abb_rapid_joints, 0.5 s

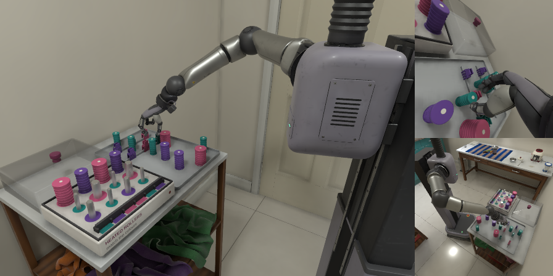R joints 107 58 44 90 74 26 -142, 572 -276 93, 0 0 -100, 99 13 0, 31, tips 13 17 104, 20 61 105, 5 61 105, -8 34 55. Torso joints 811. Base. Camera 201 563 521, 17 -88 -45, -98 -19 1
MoveAbsJ [107.5,57.6,44.1,90.2,74.5,26.1,-141.6], vmax, fine, tool0;
g_MoveTo 30.9;
Set_thumb [12.7,17.4,104.2];
Set_index [19.6,60.5,105.0];
Set_middle [5.3,61.3,104.8];
Set_ring [-8.2,33.8,55.0];
Set_torso [811.4];
Set_base [0.0,0.0,0.0];

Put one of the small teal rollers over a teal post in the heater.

MoveAbsJ [106.2,57.0,43.9,89.2,74.0,24.8,-140.9], vmax, fine, tool0;
g_MoveTo 30.6;
Set_thumb [12.9,17.1,104.2];
Set_index [19.6,60.2,105.0];
Set_middle [5.3,61.4,104.8];
Set_ring [-8.2,33.8,54.6];
Set_base [-0.1,0.1,0.0];
